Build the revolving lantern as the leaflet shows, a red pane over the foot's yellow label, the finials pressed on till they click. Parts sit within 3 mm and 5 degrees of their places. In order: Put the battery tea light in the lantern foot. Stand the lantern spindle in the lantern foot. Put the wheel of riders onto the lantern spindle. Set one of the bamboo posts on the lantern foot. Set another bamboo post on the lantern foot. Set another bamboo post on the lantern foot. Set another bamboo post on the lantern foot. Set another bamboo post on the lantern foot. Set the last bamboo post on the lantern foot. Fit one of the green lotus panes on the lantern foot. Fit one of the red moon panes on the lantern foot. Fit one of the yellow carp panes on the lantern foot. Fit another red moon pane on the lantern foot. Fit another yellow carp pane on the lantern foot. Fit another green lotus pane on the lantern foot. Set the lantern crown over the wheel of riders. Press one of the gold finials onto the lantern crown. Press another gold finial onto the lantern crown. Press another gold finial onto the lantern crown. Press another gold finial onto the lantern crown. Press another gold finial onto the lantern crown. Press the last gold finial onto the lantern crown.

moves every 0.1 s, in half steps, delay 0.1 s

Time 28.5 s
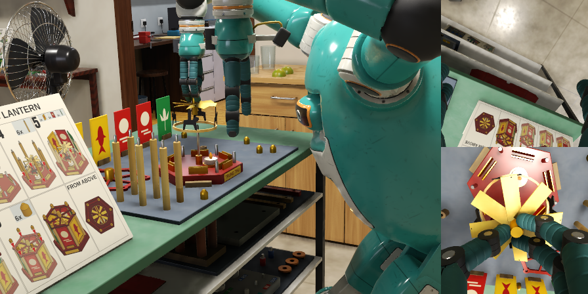C515 R482564601498600495474495404001t500489645i512510646m488503645e510502674 L504548474500600500491500400126t500575645i512426647m488426647e558513428

R504526493
R503512497
hold
hold
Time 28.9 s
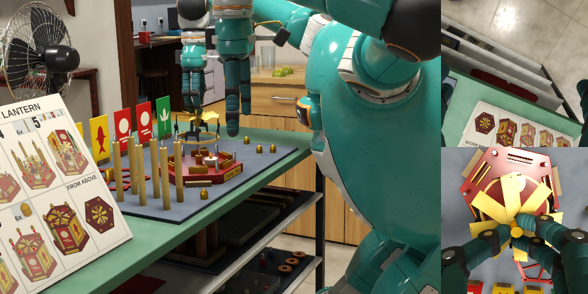C515 R483569599498600495474495404001t500489645i512510646m488503645e507504673 L504548474500600500491500400126t500575645i512426647m488426647e558513428

R498504501499500498500
R497510503500502494500
R499516502
R500520500t500509496i500490496m500498499
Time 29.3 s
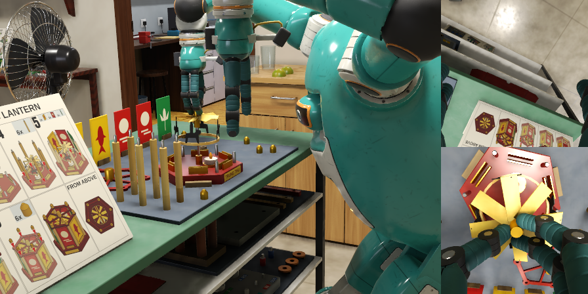C515 R483570599501600495473495404001t500489645i512510646m488503645e507505673 L504548474500600500491500400126t500575645i512426647m488426647e558513428

R500518500
R500514500
R500510500
R500506500
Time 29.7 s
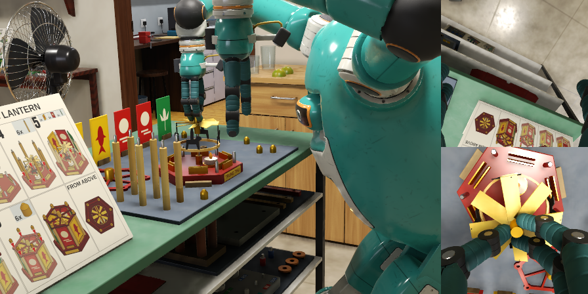C515 R483574599501600495473495404001t500489645i512510646m488503645e506507673 L504548474500600500491500400126t500575645i512426647m488426647e558513428

hold
hold
hold
Rt500505498i500494498m500499499
R500496500t500499500i500499500m500499500
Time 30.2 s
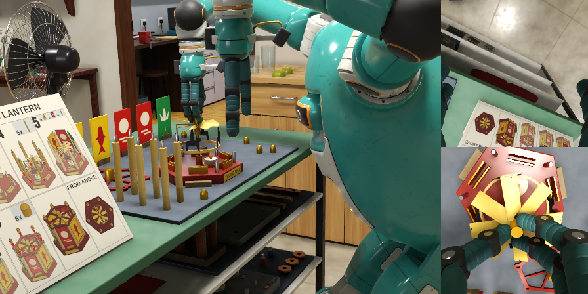C515 R483574599501600495473495404001t500489645i512510646m488503645e506507673 L504548474500600500491500400126t500575645i512426647m488426647e558513428

R500492500t500498500i500501500m500502500
R500486500t500497500i500503500m500503500
R500480500t500497500i500504500m500505500
R499474498500498500500t500492500i500508500m500514501
